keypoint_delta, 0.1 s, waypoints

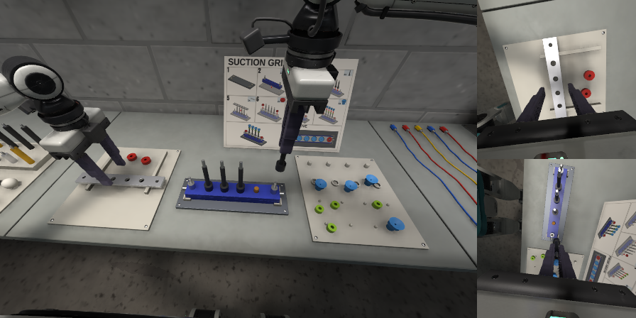R 102 257 278, 1 100 0, 7 0 100, 10. L -355 386 308, 0 100 0, 6 0 100, 60. Base. Head 3 47. Camera 445, 0 74 68, 100 0 0

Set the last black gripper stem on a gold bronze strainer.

R477512493497499509495500489 L500500500499501500500500500 B500500500 E501500
